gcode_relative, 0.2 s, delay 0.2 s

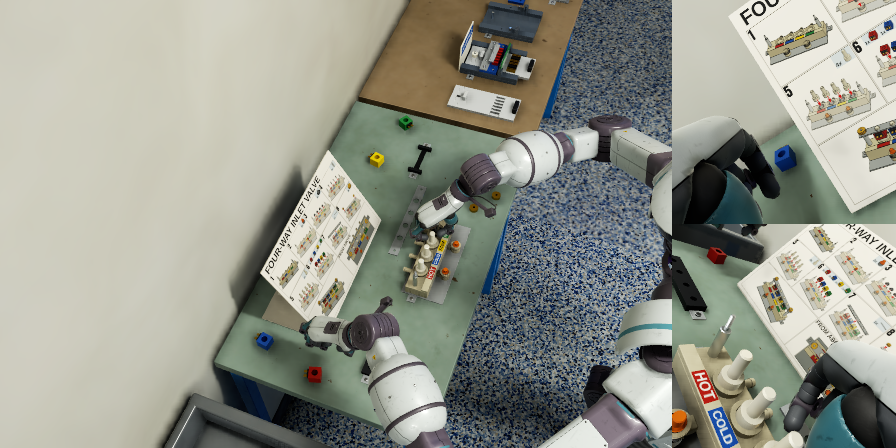R 657 -134 69, 6 2 -100, 80 59 6, 12, tips 24 35 133, 26 80 135, 9 55 83. L 783 293 101, 11 1 -99, -99 -7 -11, 27, tips 24 -25 133, 25 -92 135, 8 -54 93. Base. Camera 334 975 1772, 28 -50 -82, -91 -40 -7

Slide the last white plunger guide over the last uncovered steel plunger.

T1 G91 G1 X-7.8 Y-9.1 Z14.2 A0.0 B-0.1 C-2.7 S12.4
T1 M100 (index) 0.1 1.0 0.0
T1 M100 (middle) 0.0 0.7 1.4
T2 G91 G1 X6.9 Y18.7 Z-20.0 A0.4 B-1.0 C4.3 S28.1
